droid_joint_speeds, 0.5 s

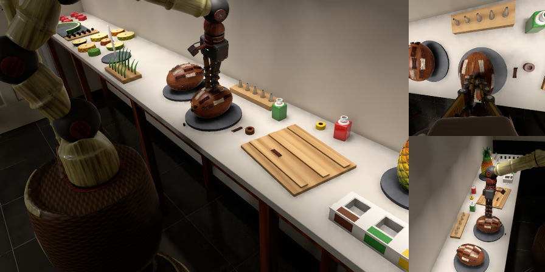R joints -1 -24 61 79 17 64 -16, 501 78 993, 1 26 -97, 17 -95 -25, 11. Torso joints 119. Base. Camera 40 -921 1510, 31 77 -55, 89 -44 -11

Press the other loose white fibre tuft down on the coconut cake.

[-0.01, 0.00, 0.01, 0.01, 0.00, -0.03, 0.00, 0.94, 0.000, 0.000, 0.000, 0.000]
